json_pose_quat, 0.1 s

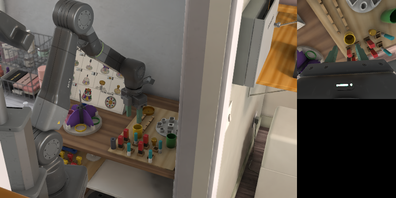R 415 -276 109, 0 0 -100, -66 -75 0, 53. Base. Camera -1002 -455 1126, 84 7 -55, 9 -100 1
{"arm": {"position": [0.415, -0.276, 0.109], "rotation": [0.001, -0.935, 0.355, 0.000], "gripper": 0.053}, "base": [0.000, 0.000, 0.000]}

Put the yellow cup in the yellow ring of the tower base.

{"arm": {"position": [0.412, -0.290, 0.082], "rotation": [0.002, -0.941, 0.340, -0.001]}}
